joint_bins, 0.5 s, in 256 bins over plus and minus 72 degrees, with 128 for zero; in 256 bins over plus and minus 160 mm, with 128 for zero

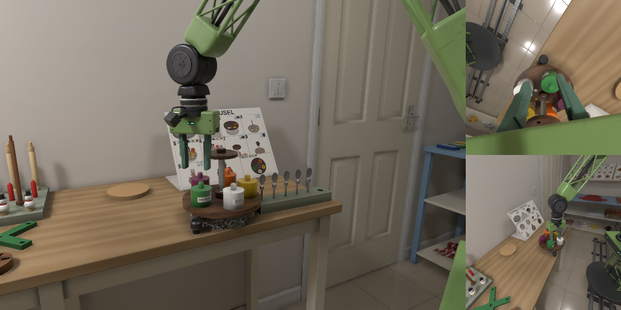R joints -15 26 116 0 39 79, 701 172 170, 0 0 -100, 90 44 0, 46. Torso joints 611. Base. Camera 154 669 376, 64 -74 -23, -76 -65 0

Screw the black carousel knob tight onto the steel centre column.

126 139 135 128 111 151 113 128 128 128 128
